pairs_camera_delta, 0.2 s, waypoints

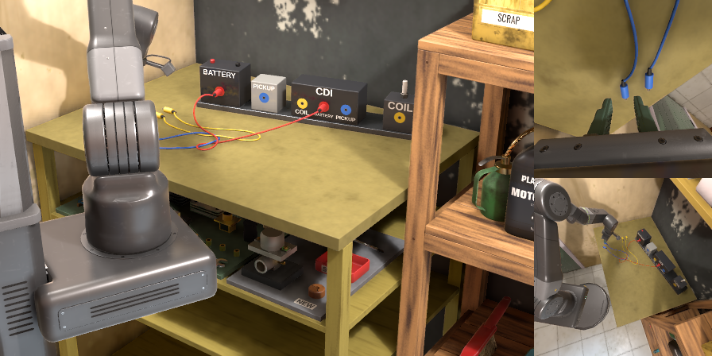R -345 -140 2029, -30 88 37, 15 43 -89, 31. Base. Camera 811, -1 -90 -43

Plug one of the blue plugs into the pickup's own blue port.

position x=-3 y=+13 z=+3 rotation rx=-0.1 ry=-1.8 rz=-0.9 | base forward=+0 left=+0 turn_left=+0.0
